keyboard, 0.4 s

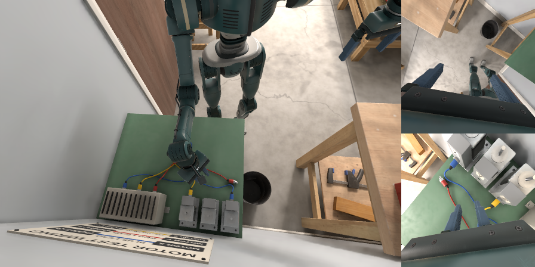R -66 734 128, 26 94 -22, -65 0 -76, 30. L 453 468 456, 0 100 0, -97 0 -22, 110. Base. Camera 838, -9 91 39, 99 10 0

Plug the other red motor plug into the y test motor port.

R> d76 f24 w4 q19
